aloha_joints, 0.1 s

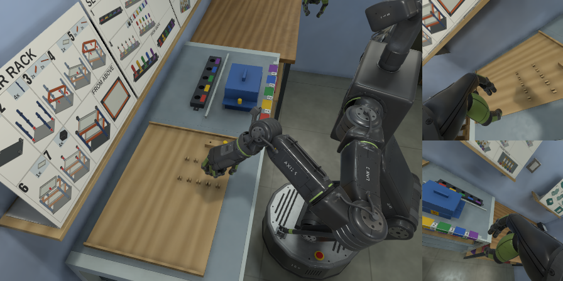R joints 31 102 7 123 102 -84 35, 343 -363 1154, 0 2 -100, 100 0 0, 30, tips 15 24 124, 24 69 125, 6 69 125, -10 40 66, -22 39 60. L joints 94 105 -77 127 72 -79 48, 345 465 1025, 0 0 -100, -91 -42 0, 40, tips 15 -19 124, 23 -74 125, 6 -74 125, -10 -40 66, -22 -39 59. Torso joints 388. Base. Camera 112 956 1778, 32 -58 -75, -88 -48 0
[1.635, 1.830, -1.339, 2.225, 1.264, -1.373, 0.839, 0.42, 0.015, -0.019, 0.124, 0.023, -0.074, 0.125, 0.006, -0.074, 0.125, -0.010, -0.040, 0.066, -0.022, -0.039, 0.059, 0.546, 1.779, 0.125, 2.145, 1.772, -1.464, 0.603, 0.31, 0.015, 0.024, 0.124, 0.024, 0.069, 0.125, 0.006, 0.069, 0.125, -0.010, 0.040, 0.066, -0.022, 0.039, 0.060, 0.388, 0.000, 0.000, 0.000]

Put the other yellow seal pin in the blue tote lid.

[1.635, 1.830, -1.339, 2.225, 1.264, -1.373, 0.840, 0.42, 0.015, -0.019, 0.124, 0.023, -0.074, 0.125, 0.007, -0.075, 0.125, -0.010, -0.039, 0.066, -0.021, -0.040, 0.059, 0.590, 1.708, 0.074, 2.123, 1.751, -1.468, 0.606, 0.31, 0.015, 0.024, 0.124, 0.024, 0.069, 0.125, 0.006, 0.069, 0.125, -0.010, 0.041, 0.066, -0.021, 0.039, 0.060, 0.388, 0.000, 0.000, 0.000]
